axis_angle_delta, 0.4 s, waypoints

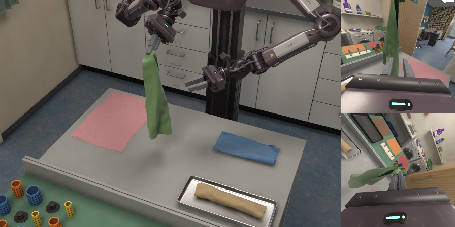R 605 -52 1297, 87 0 -50, 44 -47 77, 2. L 500 53 1118, 68 -72 -14, -73 -68 0, 27. Base. Camera 1770 570 2069, -71 -33 -62, -42 91 -1

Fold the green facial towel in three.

right position: 0.0 0.5 -0.1; rotation: -0.86 0.08 0.51 3.0; gripper: 0.0
left position: -0.2 -0.1 0.2; rotation: -0.84 -0.48 -0.25 0.3
base: 0.0 0.0 0.0
